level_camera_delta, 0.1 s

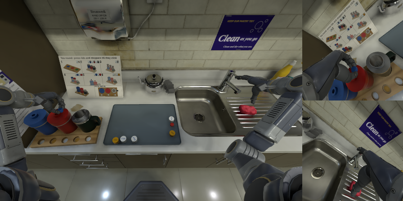R 484 427 428, 0 98 21, -1 -21 98, 96, tips -12 -11 117, 26 138 102, 4 140 113, -16 134 108, -36 121 88. L -462 462 346, 0 100 0, -4 0 -100, 15, tips 15 -32 124, 23 -61 125, 7 -62 125, -10 -43 56, -22 -42 51. Base. Head 0 49. Camera 650, 0 75 66, 100 0 0

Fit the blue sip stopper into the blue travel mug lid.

R500500500i500501499m499500500r500499500l500500500 L446494494500498500486t501488496i499506498m500506497r500501501l501500500 B500500500
